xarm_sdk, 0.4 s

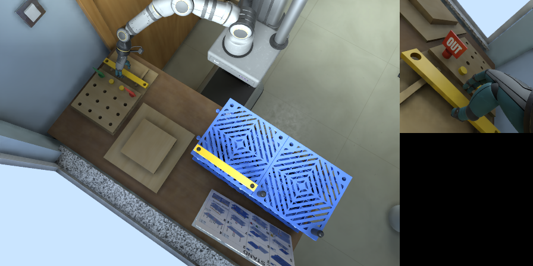R 450 -421 47, 1 0 -100, 100 0 1, 45, tips 12 11 104, 18 68 105, 3 68 106. Base. Camera 732 237 1264, -18 -13 -98, -56 83 -1
arm.set_servo_cartesian([449.5, -421.4, 47.3, 179.7, 0.1, 90.2])
arm.set_gripper_position(473)
arm.move_thumb(12.3, 10.5, 104.4)
arm.move_index(17.6, 67.8, 105.4)
arm.move_middle(3.2, 68.1, 105.6)
base.move(0.0, 0.0, 0.0)

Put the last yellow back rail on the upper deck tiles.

arm.set_servo_cartesian([450.6, -423.0, 29.7, 179.7, 0.0, 90.8])
arm.set_gripper_position(252)
arm.move_thumb(13.3, 26.9, 102.5)
arm.move_index(17.6, 55.4, 103.5)
arm.move_middle(3.3, 58.1, 104.1)
